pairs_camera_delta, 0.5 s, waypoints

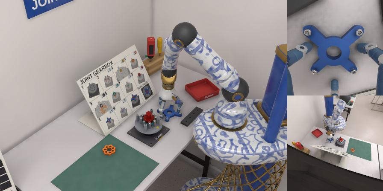R 123 75 1738, 1 79 61, -100 -1 2, 102, tips 0 -57 147, 47 28 146, -57 32 145. Base. Camera 1148, 0 -78 -62

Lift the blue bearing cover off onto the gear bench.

position x=+0 y=+6 z=+4 rotation rx=-1.0 ry=+0.7 rz=-1.2 grip=-50 thumb thumb_x=+0 thumb_y=+21 thumb_z=-2 index index_x=-24 index_y=-15 index_z=-3 middle middle_x=+28 middle_y=-15 middle_z=-1 | base forward=+0 left=+0 turn_left=+0.0
